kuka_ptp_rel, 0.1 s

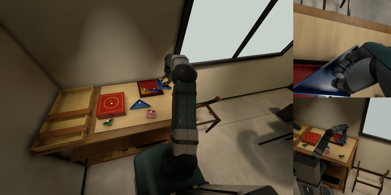R joints 15 44 69 70 112, 665 -139 146, 34 49 -81, -51 -63 -59, 11, tips 15 35 125, 24 60 126, 6 61 125. Torso joints 581. Base. Camera 16 156 731, 64 -14 -75, -22 -98 0

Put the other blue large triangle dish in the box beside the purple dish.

PTP_REL {A1 -0.89, A2 2.21, A3 -4.08, A4 2.11, A5 6.07}
GRIP(0.0)
